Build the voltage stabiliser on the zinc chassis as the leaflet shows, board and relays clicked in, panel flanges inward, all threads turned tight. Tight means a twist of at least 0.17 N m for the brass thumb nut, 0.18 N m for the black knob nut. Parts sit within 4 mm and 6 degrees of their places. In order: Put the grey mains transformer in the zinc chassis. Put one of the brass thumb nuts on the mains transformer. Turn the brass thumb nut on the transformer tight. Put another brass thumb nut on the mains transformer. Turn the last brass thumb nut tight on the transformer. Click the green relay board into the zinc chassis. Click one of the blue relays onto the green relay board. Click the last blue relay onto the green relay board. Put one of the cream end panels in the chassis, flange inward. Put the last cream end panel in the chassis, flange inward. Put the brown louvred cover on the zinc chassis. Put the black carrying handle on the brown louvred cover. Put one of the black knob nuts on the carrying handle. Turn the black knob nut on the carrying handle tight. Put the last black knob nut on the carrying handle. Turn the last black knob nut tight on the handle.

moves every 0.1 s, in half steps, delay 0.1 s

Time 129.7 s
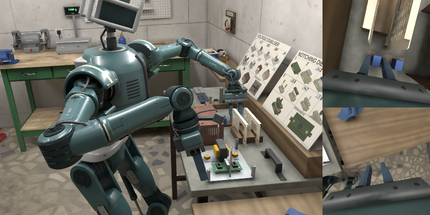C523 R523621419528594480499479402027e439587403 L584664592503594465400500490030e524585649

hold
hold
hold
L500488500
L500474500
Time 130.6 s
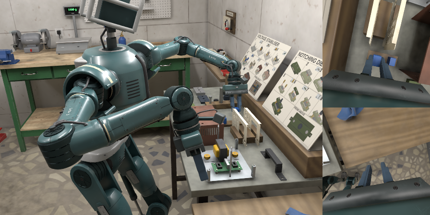C523 R523621419528594480499479402027e439587403 L584653592503594465401500490020e521582651

L487396469
L479416444500502500500e509474491
L470444417e521472481
L461470400
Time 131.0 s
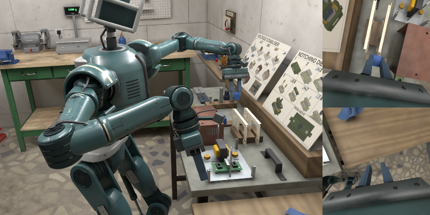C523 R523621420528594480499479402027e439587403 L582631585503594465400500491020e521578651

L457488391
L457496386500500500500
L457500386
L455500385e551476436
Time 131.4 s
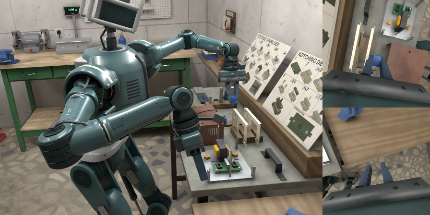C523 R523621420528594480499479402027e439587403 L572627559503594466400500491020e529574643

L456500388500500500500e549470426
L458500389
L457500386
L457498386
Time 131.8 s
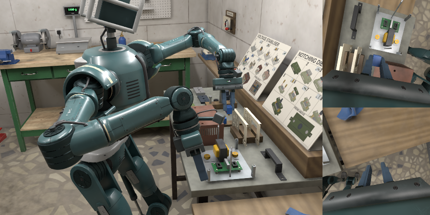C523 R523621419528594480499479402027e439587403 L562627534503594466400500491020e540568627

L457500386
L459502387e527480390
L459506391500500500500
L462516398
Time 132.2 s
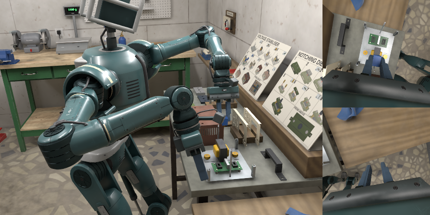C523 R523621419528594480499479402027e439587403 L553627509503594466400500491020e547564605

L468540417
L477562439
L487580464
L496584487
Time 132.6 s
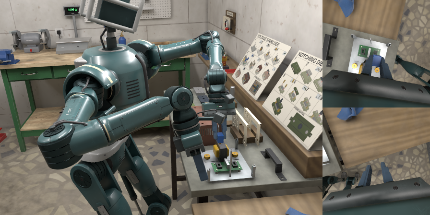C523 R523621419528594480499479402027e439587403 L546638492502594466400499491020e550567585

L499572497
L500554500e502522487
L500532500
L502516501
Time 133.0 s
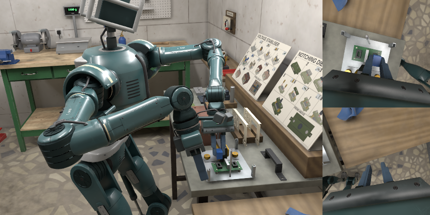C523 R523621420528594480500479402027e439586403 L546651491503594466400499491020e550574581

L501508503
L501504503
L500502500
hold
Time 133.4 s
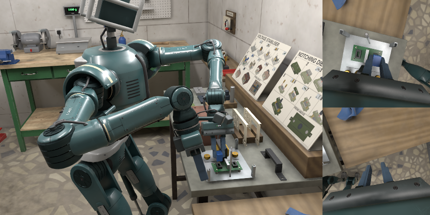C523 R523621419528594480499479402027e439586403 L546654491503594466400500491020e551575580

L500500500
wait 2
L500500500
L500502500
L501506498
L503508499
L503508499
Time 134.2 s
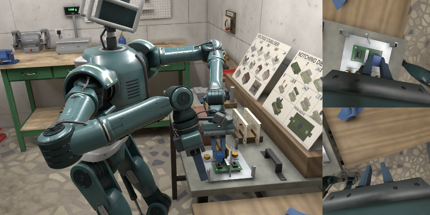C523 R523621419528594480499479402027e439586403 L546654491503594466400500491020e551576580

L501510498498500499500
L500510500
L500510500
L500512500
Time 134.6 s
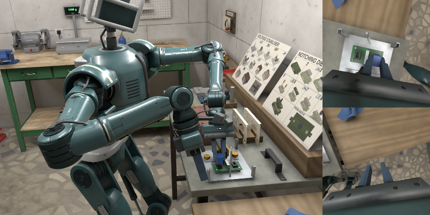C523 R523621419528594480499479402027e439586403 L547656491503594465400500491020e551577580

L500512500
L500514500
L502518501
L502522501
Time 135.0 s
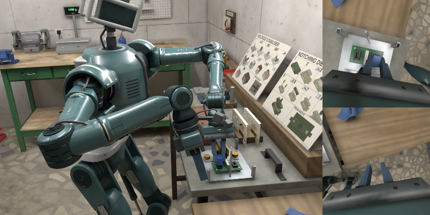C523 R522621420528594480499479402027e439586403 L547657491503594465400500491020e551578580

L502526501
L500530500
L500532500
L500534500
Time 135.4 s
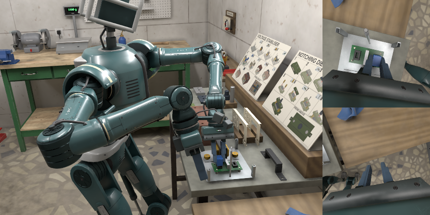C523 R522621420528594480499479402027e439586403 L547658491503593465400500491020e551579580

L500536500
L500538500
L500542500
L500546500
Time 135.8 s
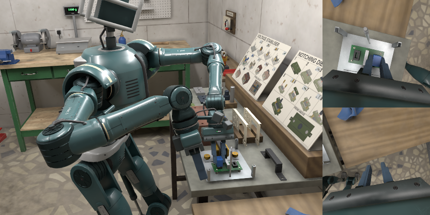C523 R522621420528594480499479402027e439586403 L547659491504593464400500491020e551579580

L503502499502500501500
hold
hold
hold
